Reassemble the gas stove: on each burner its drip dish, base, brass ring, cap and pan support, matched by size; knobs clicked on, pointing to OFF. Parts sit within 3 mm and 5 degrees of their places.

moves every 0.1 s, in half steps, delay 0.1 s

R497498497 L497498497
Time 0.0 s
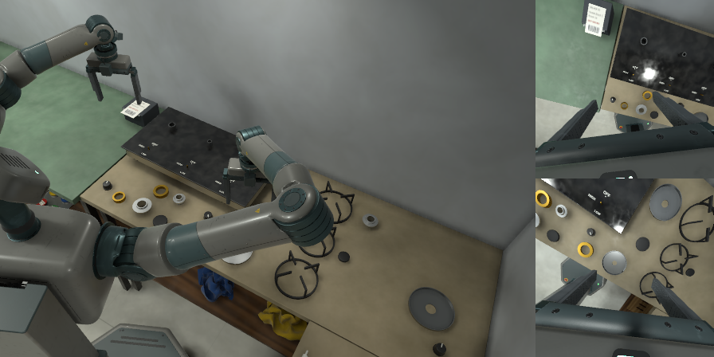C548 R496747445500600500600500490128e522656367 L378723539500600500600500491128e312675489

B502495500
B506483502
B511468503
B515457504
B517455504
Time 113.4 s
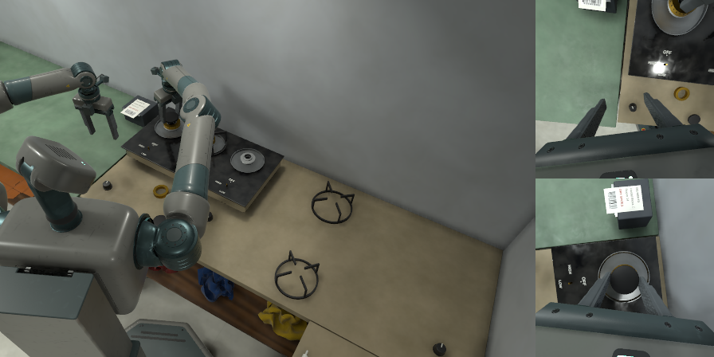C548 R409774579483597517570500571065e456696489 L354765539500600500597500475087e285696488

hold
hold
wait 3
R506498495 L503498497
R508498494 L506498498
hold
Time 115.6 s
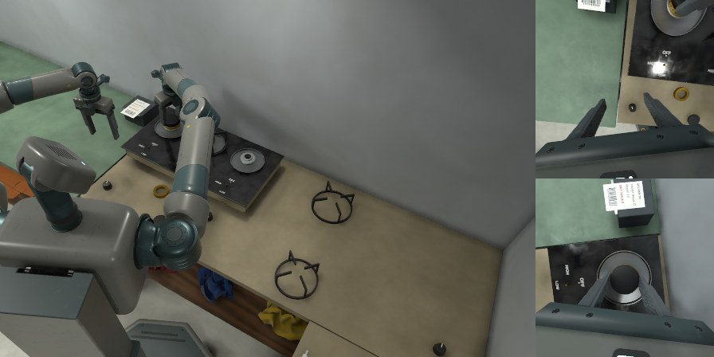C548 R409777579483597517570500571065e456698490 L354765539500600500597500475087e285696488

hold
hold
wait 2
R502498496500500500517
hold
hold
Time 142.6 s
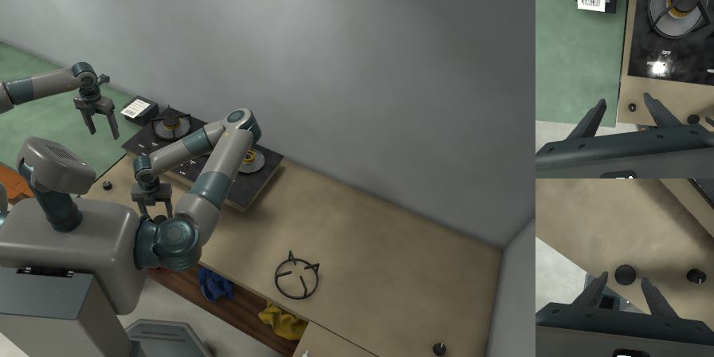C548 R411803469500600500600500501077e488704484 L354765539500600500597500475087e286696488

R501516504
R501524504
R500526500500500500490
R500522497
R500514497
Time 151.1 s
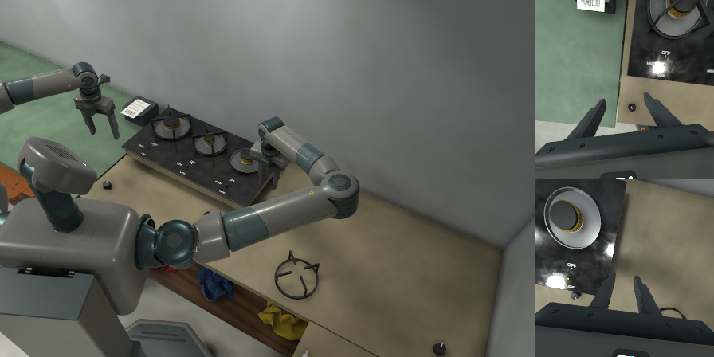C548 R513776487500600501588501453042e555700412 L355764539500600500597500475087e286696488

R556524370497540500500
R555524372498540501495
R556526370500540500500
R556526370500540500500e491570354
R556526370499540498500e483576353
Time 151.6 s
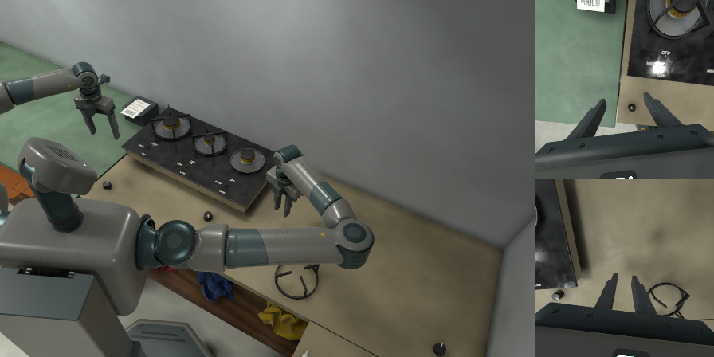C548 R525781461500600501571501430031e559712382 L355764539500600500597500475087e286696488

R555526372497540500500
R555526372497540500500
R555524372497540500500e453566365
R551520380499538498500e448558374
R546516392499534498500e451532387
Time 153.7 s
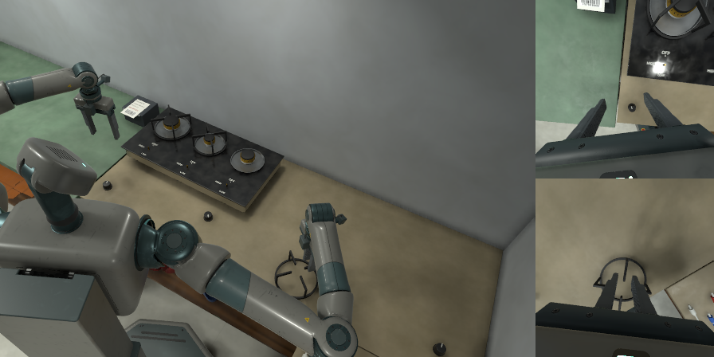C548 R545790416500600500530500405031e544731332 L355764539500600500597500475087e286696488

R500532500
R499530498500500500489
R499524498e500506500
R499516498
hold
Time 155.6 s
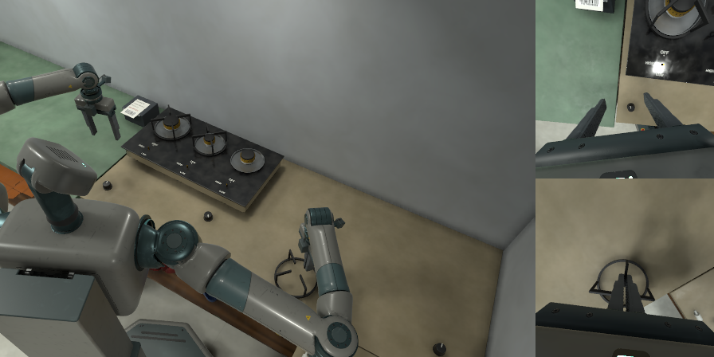C548 R545795418500600500530500405006e545731333 L356765538500600500597500475087e286696489

R461432594500502500500e554466609 L603534433
R456428609e555462626 L611542427500498500491
R452430615e551450637 L612542425
R452432618e543442643 L614544424499496498495
R450434619 L614542424
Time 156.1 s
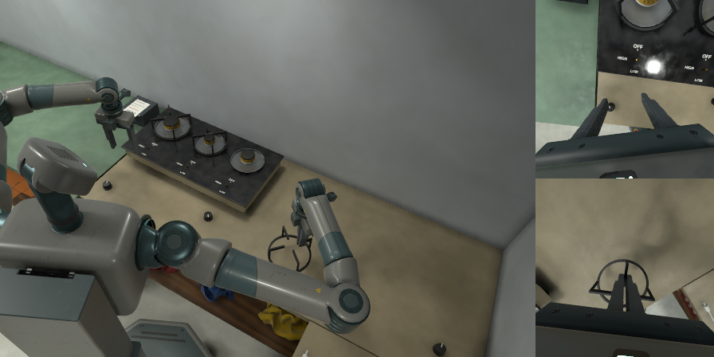C548 R538783436500600500529499404006e554724353 L377771525499600500597501476077e298698494

R449436620503502500500 L615544423499496498494
R447438621 L614544424
R447442621 L614544424502498499495e605524520
R449444623 L614544424500498497500e611520515
R448448626500500500500e486432644 L614544424500498497494e611526512
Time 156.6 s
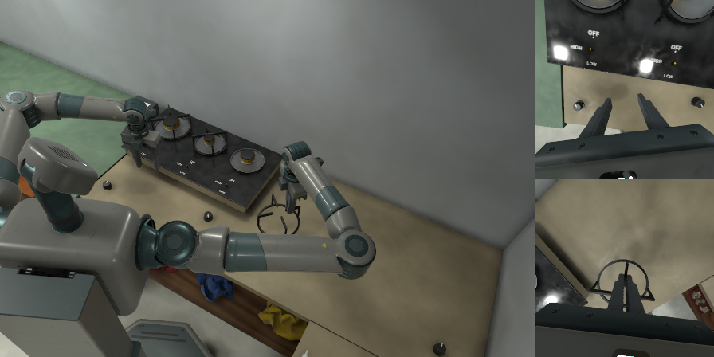C548 R528771461500600500528500404006e559711382 L400781511499600500598501478061e317703499

R448450626500502500500e478436643 L614542424499498498500e618530504
R447454627e468436640 L615542426500498500500
R447460627e460444637 L614544424500496500500
R447466627e453450632 L614542424
R447470630503502500500e447456630 L614540424
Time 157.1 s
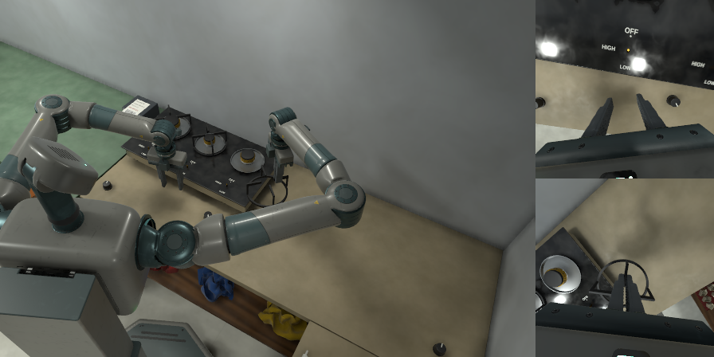C548 R517761490500600499527499404006e553696416 L427791494499600500598501481055e346709499

R445476631e440464628 L614540424500498497500
R445486631e433472626 L608536429500498497500
R445496631 L597530435
R449504623 L576520450
R454508608 L555512463502498499500
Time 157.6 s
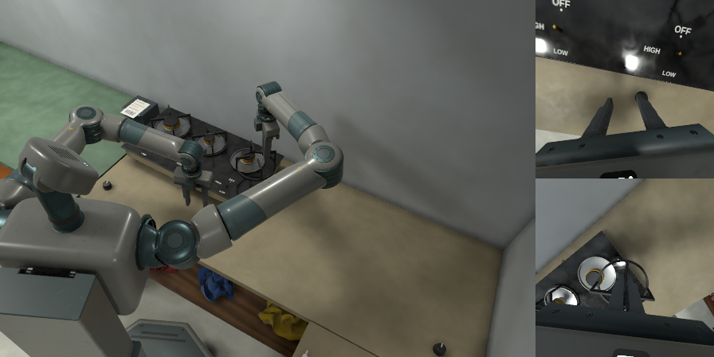C548 R508758514500600499526499404006e542690437 L447798481499600500598501482055e365714495

R464508585502502499500 L534508475
R474506560 L519504482
R484502537 L510500490
R489500522 L503498495
hold
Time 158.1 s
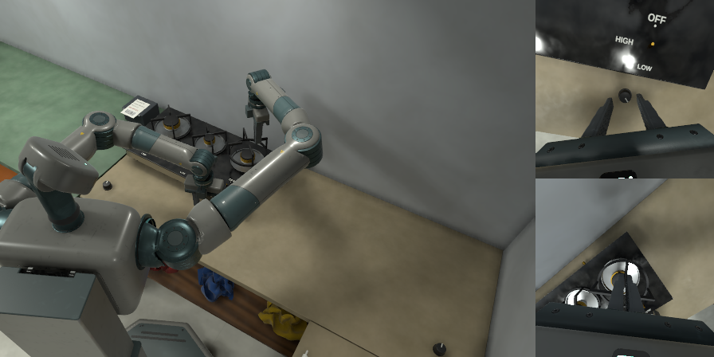C548 R501760532501600499525499403006e531690453 L456801476500600500598500483055e374716492

hold
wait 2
R497496497
hold
L494498499
R498496494
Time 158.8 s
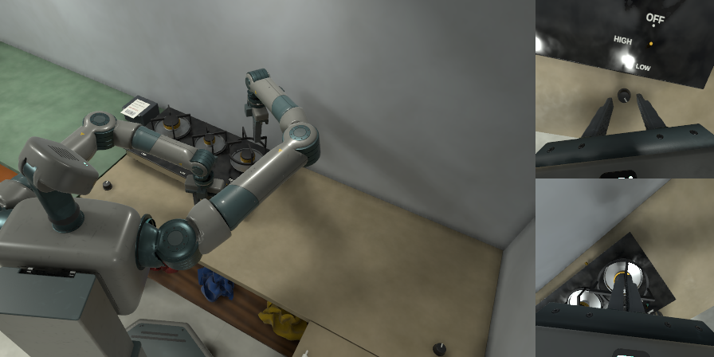C548 R500761533501600500526500403006e530690454 L456801476500600500598500483055e374716492

L494498499
hold
L496498498
hold
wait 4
R497514500501500502500
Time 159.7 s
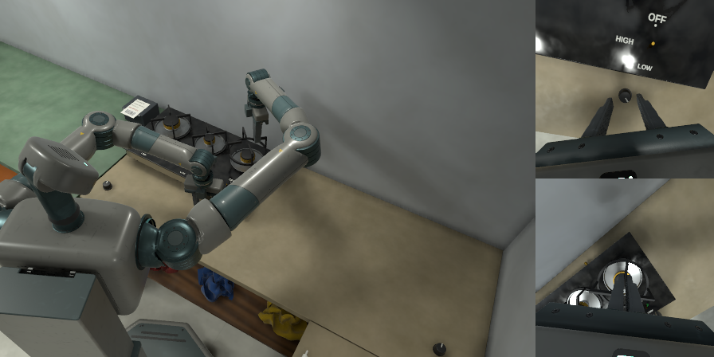C548 R500761533501600500525500403006e530690453 L455801476500600500598500483055e373716492

R498534501
R498554501
R499562498e499528508
R497556497e498526510
R497544497e498520507
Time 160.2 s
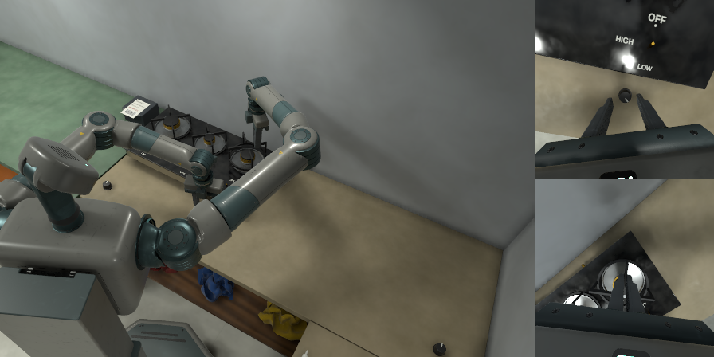C548 R501770534500600500525500403006e531694454 L455801476500600500598500483055e373716492

R497528497
R497516497
hold
hold
hold
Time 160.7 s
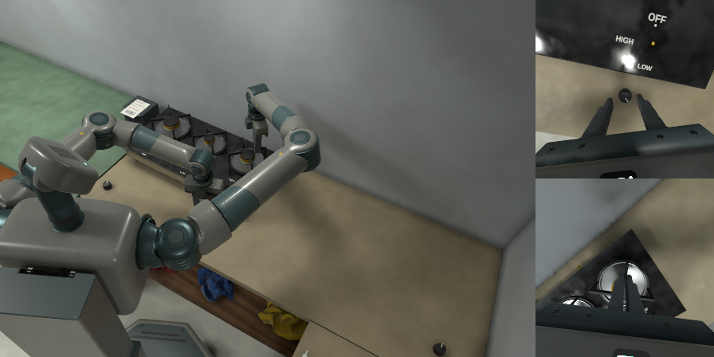C548 R501775533500600500525500403006e531697454 L455801476500600500598500483055e373716492

hold
R497498497500500500517 L499512498
L500524500500502500500
L500534500
L500534500499502498489
L500528497
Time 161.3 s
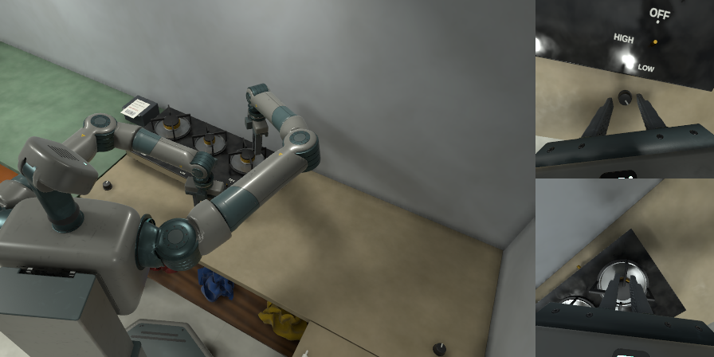C548 R500775533500600500526500403023e531697454 L455805476500600500598500482055e374718492

L497520497
hold
hold
L499498498
L499498498500500500460
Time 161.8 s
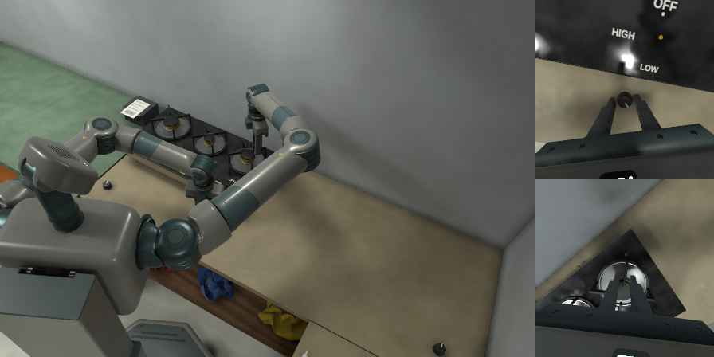C548 R501775533500600500525500403023e531697454 L455808476500600500598500482044e374721491

L499498498500500500460
L499498498500500500470
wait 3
R499482498 L496478498
R501466494 L496456501500496500500
R513456479502502499500 L492420509500482500500
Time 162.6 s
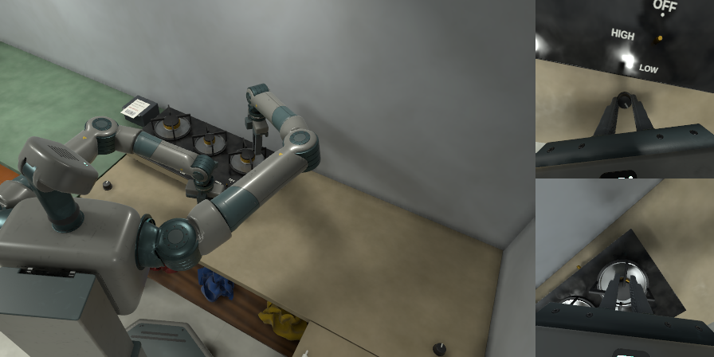C548 R501775533500600500525500403023e531697454 L456808476500600500598500482029e374721491

R531458456500506497500 L487396519500466500500
R555464428500512497500 L478388533500442500500
R574468405500516497504 L471396547500424500500
R587476389500520497500 L468416558501410502500
R589482382499520496500e567502387 L467432561500404500500
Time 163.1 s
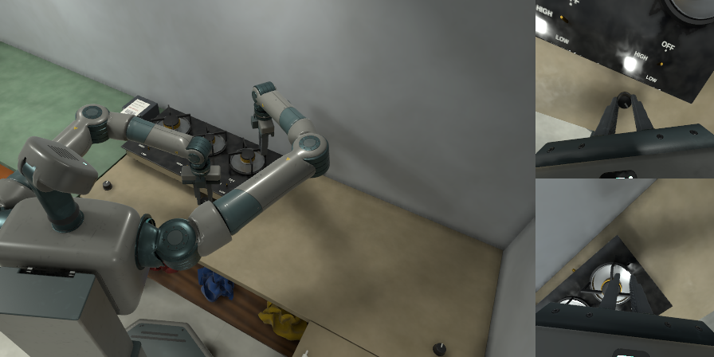C548 R508768524501600501521500402027e538694444 L453789481500600500600500509029e369710494

R591488381499520496500 L464450561500404500500
R591494381499520496506 L463460562500402500500
R591500381499520496500 L463472562500402500500
R592504379499520496503 L466480562500402500500
R592510379499520496500 L466486562501404502500
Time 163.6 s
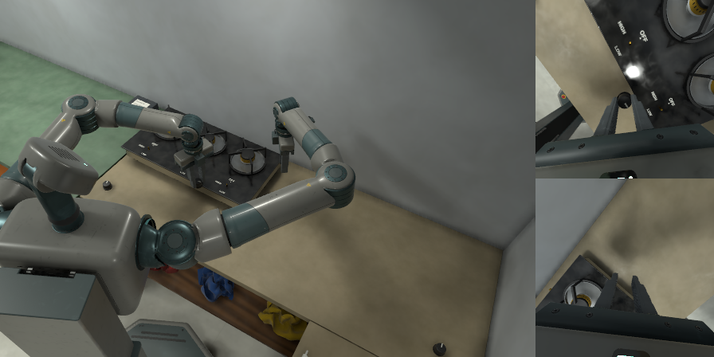C548 R529766498504600501505501400036e554698414 L446778495500600500566500575029e360702496

R594512381498520494503 L466490562501404502500
R592516382498520494500 L464494561501402502500
R591518384498520494503 L463498562502402499500
R591522381498520494500 L463504562502402499500
R589524382498520494503 L464506561502404499500
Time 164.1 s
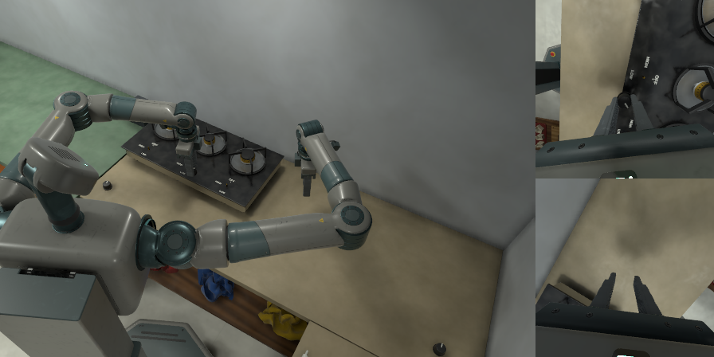C548 R547769477507600500492500400042e559706393 L440777507499600500510500600029e355701497

R591526381498520494500 L468510555502410499500
R592528382499520496503e492552393 L473510549500420500500
R589530382499520496500e487554399 L479510538500438500500e497500500
R589532382499520496500 L483506527500456500500e500500500
R588534383498520494500 L488504517503472500500
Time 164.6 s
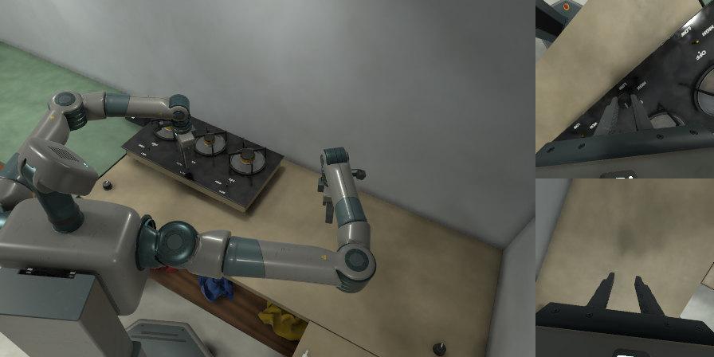C548 R566775453510599498478500402048e558717369 L434779518500600500451500587029e351702498

R589534382498520494506 L490502510503482500500
R588534383498520494500
R591534384498520494500e474532428 L496498501500496500500
R589536385498520494500e474530434
R591536384498520494500e474528441
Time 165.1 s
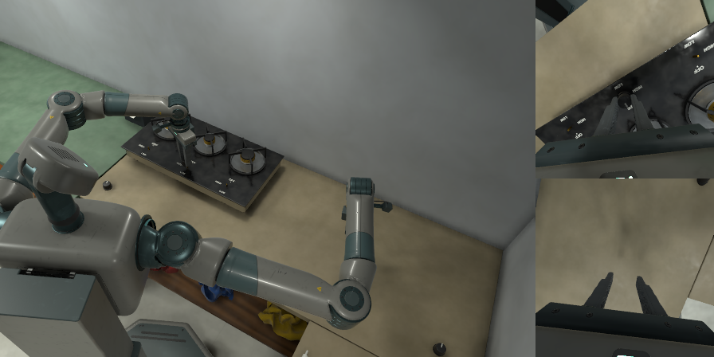C548 R586783427513599495463500407054e552727348 L432780521500600501439499579029e350701498

R588536383498520494500e475520445
R589534382498520494500e477518454
R588532383498520494500e481512461
R589532382498520494500e484508469
R589530382496518495500e488504476
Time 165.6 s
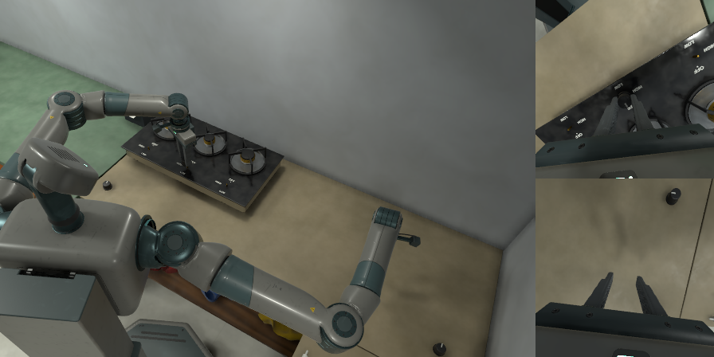C548 R605791403514599492450500413054e547731337 L432780521500600500439500579029e351702498

R589528382495518494500e490506485
R589524382495520494500e494504492
R589522382496520493500
R591520381498520494500
R591516381498520494500e510494518
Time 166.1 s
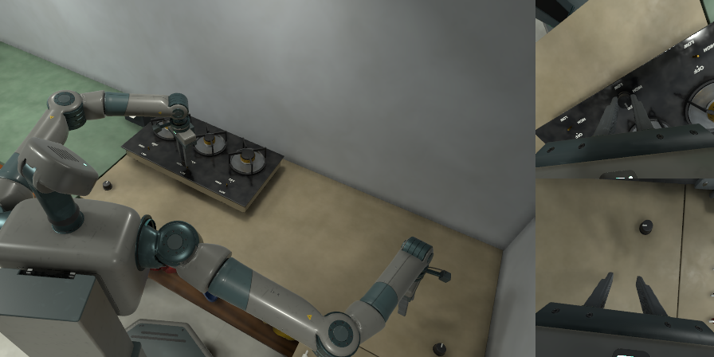C548 R624797379516598487439500421054e546731335 L432780521500600500439500579029e351702498

R587510389496518495500e517492533
R578506399496518495500e522492542
R561504421496514495500
R544500440496510495500
R529498463
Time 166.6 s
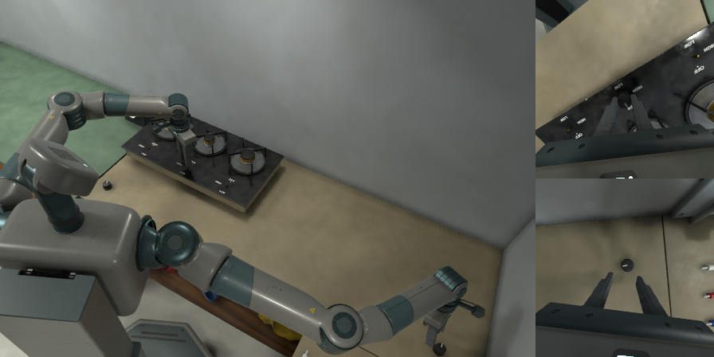C548 R639800360515598484430499428054e549730340 L432780521500600500439500580029e350702498

R518496478497504497500
hold
R502498493
hold
hold
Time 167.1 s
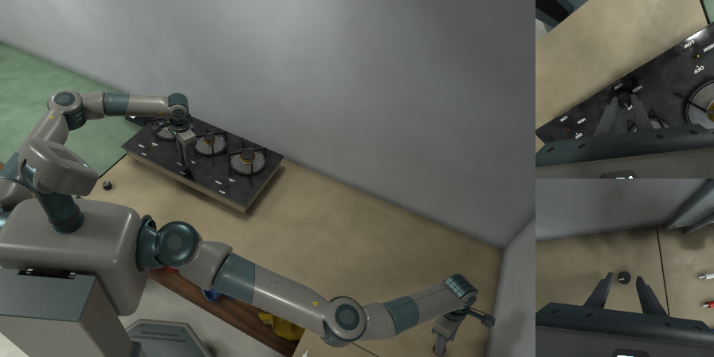C548 R643800355516597482428500431054e550729343 L432780521500600500439500580029e350702498

hold
hold
hold
R496496501
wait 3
L500510500500498500500
L500522500
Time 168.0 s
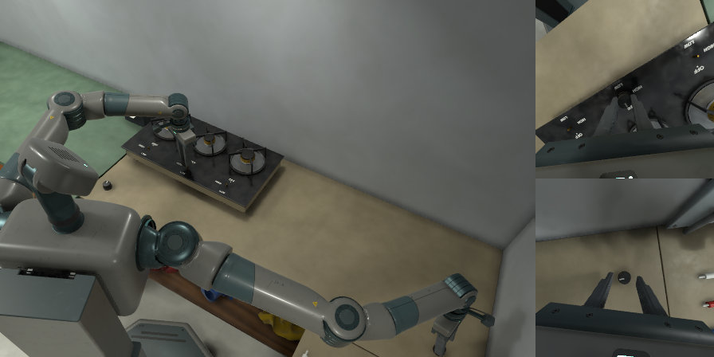C548 R643800355517597482428500431054e550729343 L432780521500600500439500580029e350702498

L500530500
L500530500
L499522498
L499516498
hold
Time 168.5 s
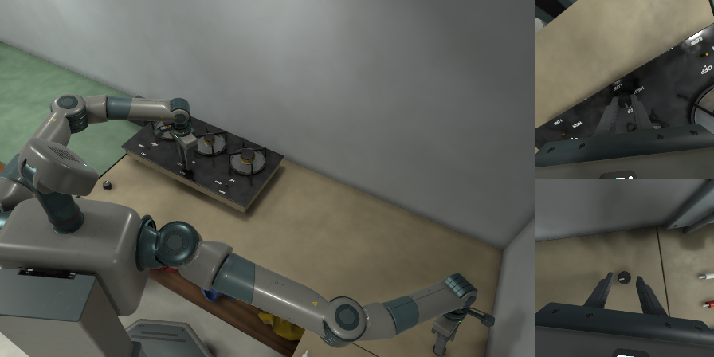C548 R643800355517597482428500431054e550729343 L433786521500600500439500579029e351705498

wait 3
L496506498
L496512498
L496520498
R497498500 L497526497
L497530497
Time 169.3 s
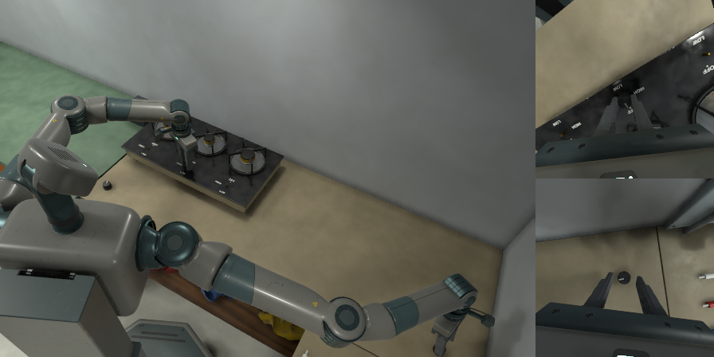C548 R643800355517597482428500431054e550728343 L433787521500600501439500579029e352706498

L496532498
L496534498
hold
hold
L496518498
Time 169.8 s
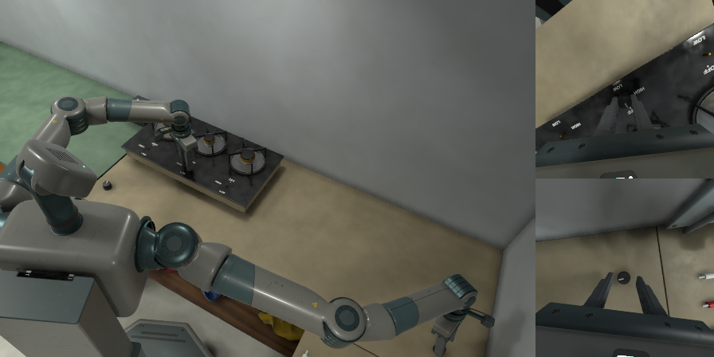C548 R643800355517597482428500431054e550729343 L433787521500600501439499579029e352706498

L496506498
L496500498
L496494498
hold
L497492497
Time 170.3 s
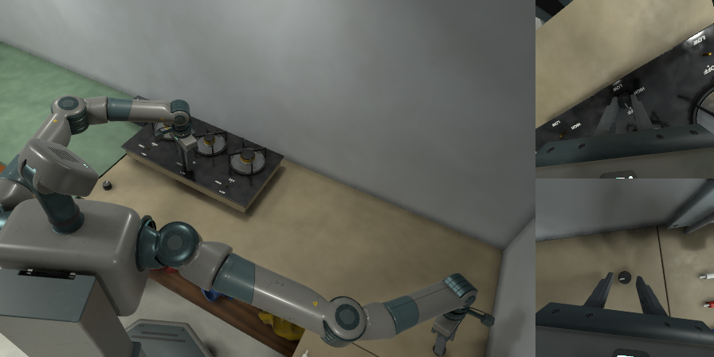C548 R643800355517597482428500431054e550729343 L433787521500600500439500579029e352706498

hold
hold
R496500495502504499500 L497492497500500500517
R495504494502510499500
R495516494502512499500
R496526495500510500500
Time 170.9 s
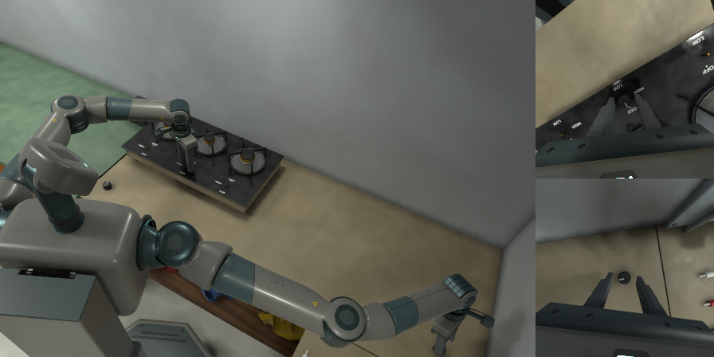C548 R643801354516597482425500433054e550729343 L433786521500600500439500579046e351705498

R497534500
R497534500500502500491
R497528500
R496518498
hold
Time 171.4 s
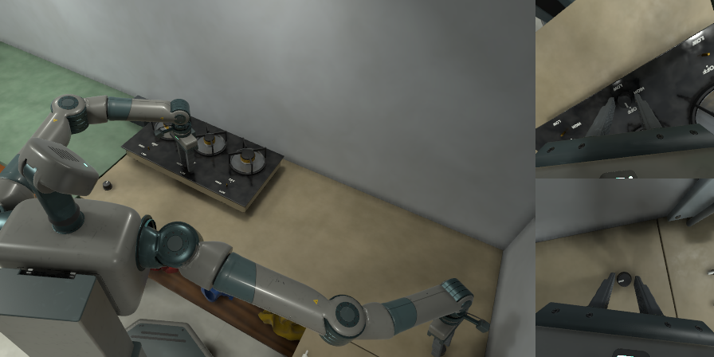C548 R643807354516597481424500435045e550731345 L433786521500600500439500579046e351705498

R496502498
L497498500
R497498500500500500460
R497498500500500500460
R497498500500500500460
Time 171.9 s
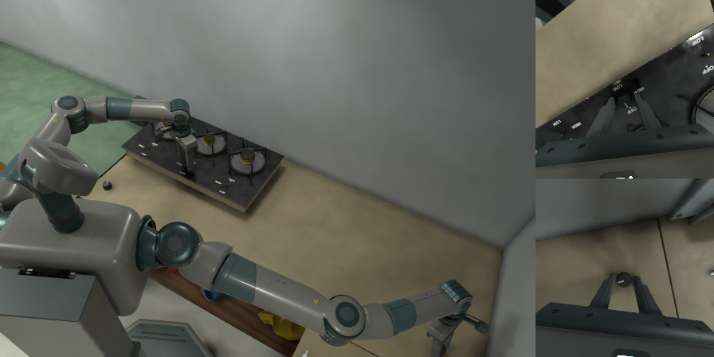C548 R643808355516597482424500435030e550731345 L433786521500600500439500579046e351705498

R497498497500500500490
R497498497500500500490
R497498497500500500490
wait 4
R490490503e499506498 L496480498
R482480512e493508488 L492462496500502500500
R456474534 L472452495499510498500
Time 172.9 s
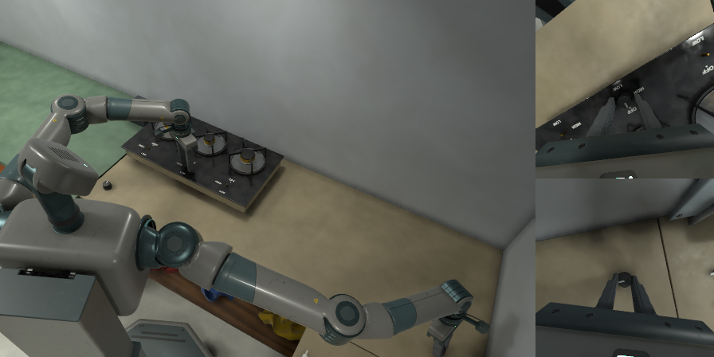C548 R643808354516597481424500435029e550731345 L433786521500600500439500579046e351705498

R430472553 L447456492499520498500
R404474572 L416470489499532498500
R390474586501502502500e473510452 L392484486500542500500
R385478593e478516467 L378498484500548500500
R383480594e484514477 L374506482500550500505
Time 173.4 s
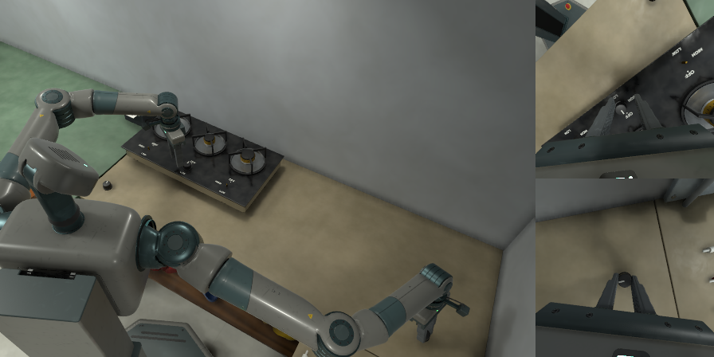C548 R630803366517597481424500435029e545732334 L422779520500600500451500587046e339701499

R383482594e490510488 L374514482500552500500
R382482595e495506494 L374522482498552501503
R382482595e500506503 L374528482498552501500
R382482595501502502500e509496514 L372532484498550501500
R383480597e518474522 L372538484500550500500
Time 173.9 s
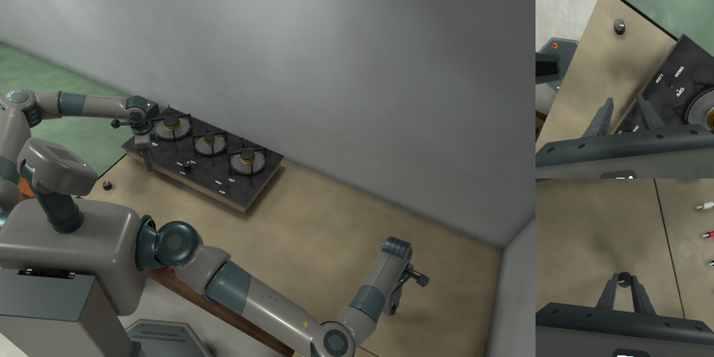C548 R607799385516597481423500436029e543735331 L396782517500600500486500599053e314702498

R382480595e526460531 L371544482500550500500
R382480595e529458538 L373550481500552500500
R382480595e535450552 L374554482498550501503
R382482595 L381556484498548501500
R382482595 L391556484498544501500
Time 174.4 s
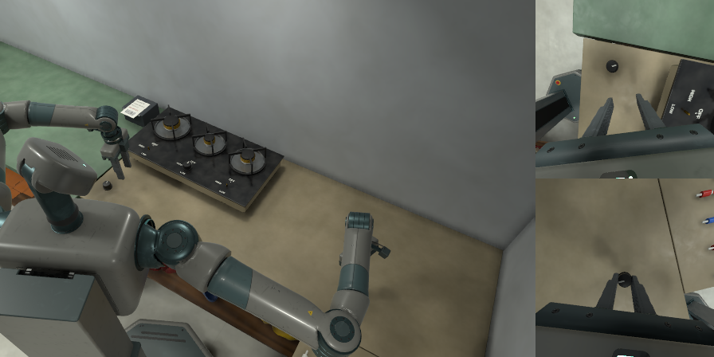C548 R581795406517597481423501436029e548726338 L368792514500600500525500597056e286708489

R380482597 L412544487500536500500
R382480595501502502500e537476594 L434532490501526502500
R382478595e536476603 L458518493500516500500
R383478594e533472613 L475508495500510500500
R383478594e529468626 L487502497
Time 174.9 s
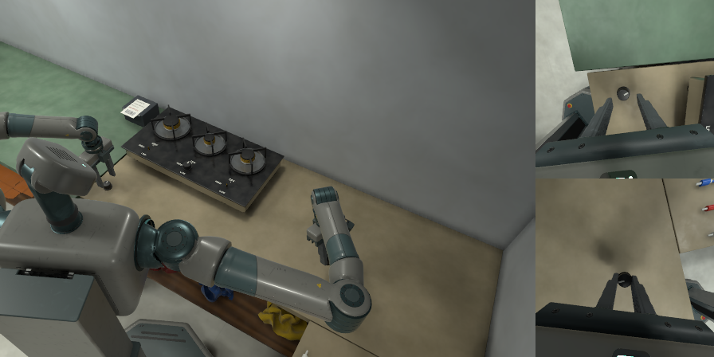C548 R559792424517597481422501437029e554722352 L353800512500600500545500589056e276712484

R383478594 L493500498
R383476594500502503500
R383476594
R383476594
R383476594
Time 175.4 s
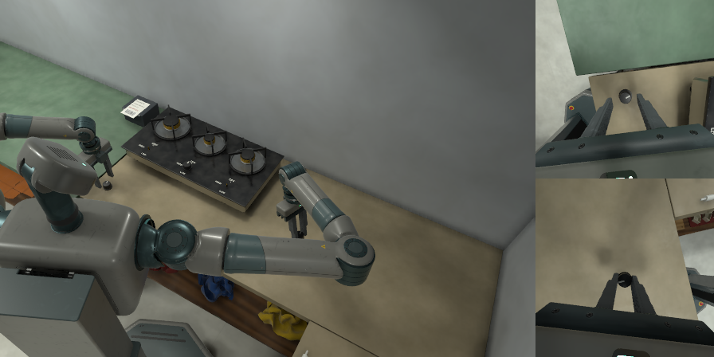C548 R534787446516597481422500438029e559711386 L352801512500600500547500588056e274712483

R382478593
R382478593
R383478594e460452655
R383478594
R385478593501502502500
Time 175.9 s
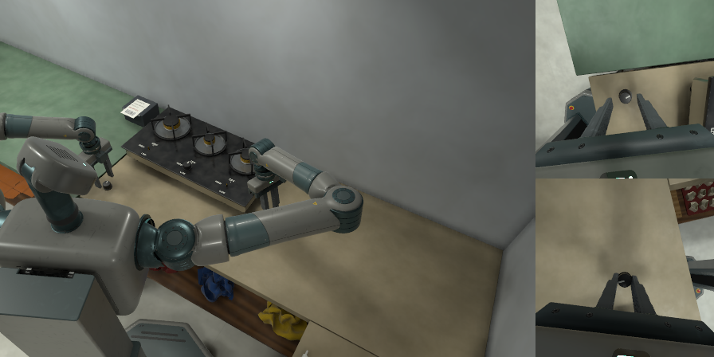C548 R513784464516597481422500438029e555704412 L352801512500600500547500588056e274712483

R383480594
R382482593
R383486591
R391490588e415480620
R400494580
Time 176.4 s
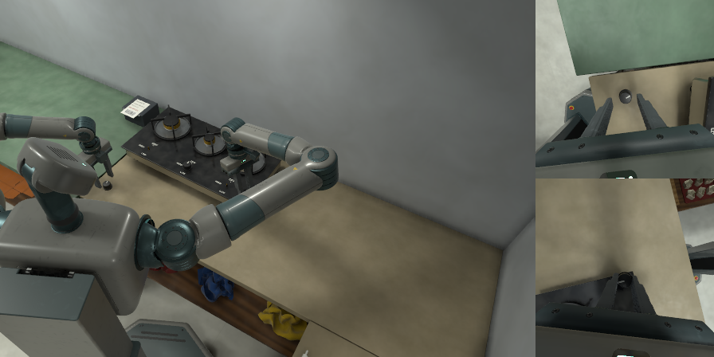C548 R487780485515597480421500438029e538697446 L352801512500600500547500588056e274712483

R420498563
R440500544
R463500528
R479500515
R488500507
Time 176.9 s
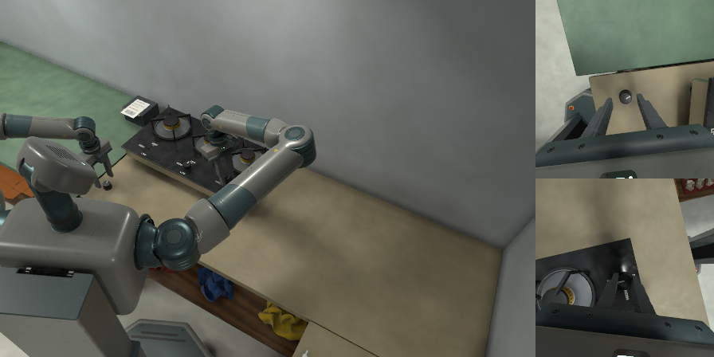C548 R473780496515597480421500438029e528695457 L351801512500600500547500588056e274712483

hold
hold
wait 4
R503498497 L503498497
R505498496
hold
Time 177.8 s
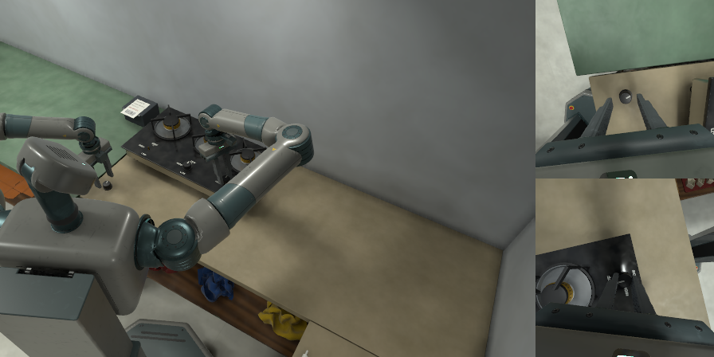C548 R472780497515597481421500438029e527695458 L352801512500600500547500588056e274712483

hold
hold
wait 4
R500502500502498499500
R502508499502496499500
R502516499
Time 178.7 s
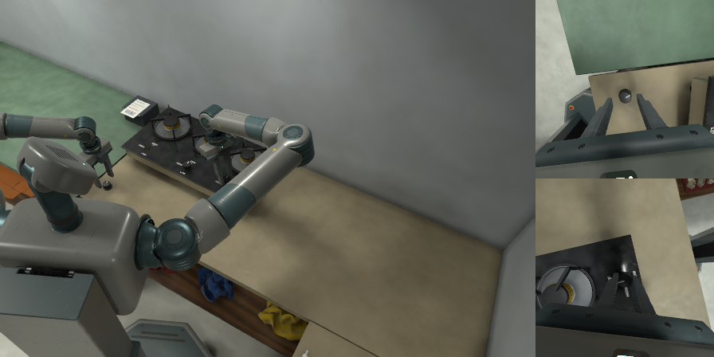C548 R473780497515597481422500438029e527696458 L352801512500600500547500588056e274712483

R502522499500496500500
R502524499
R500524500
R499518498
R499514498
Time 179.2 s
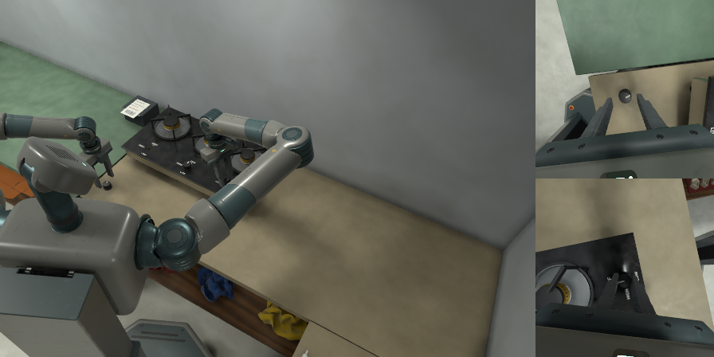C548 R473785498516597481423500436029e527698459 L352801512500600500547500588056e274712483

hold
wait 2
R500506497
R500512497
R500520497
R500526497
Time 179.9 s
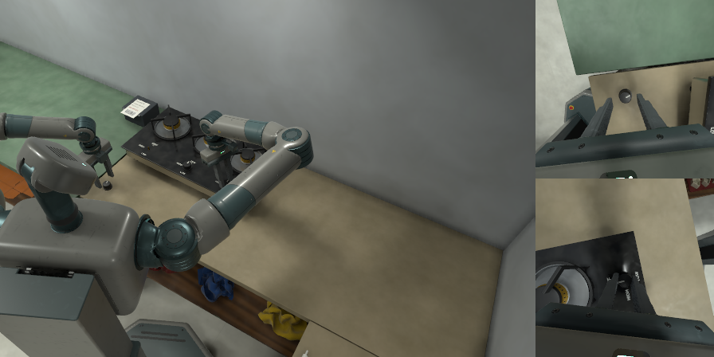C548 R473786498516597482423500436029e527699459 L352800512500600500547500588056e274712483

R500530497
R500534497
hold
hold
hold
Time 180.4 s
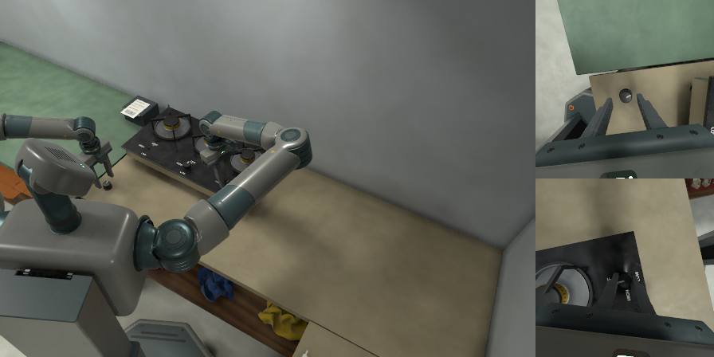C548 R473787498516597481423501436029e527699459 L352800511500600500547500588056e275712483

R499520496
R499508496
R499502496
R499496496
hold
R497494497
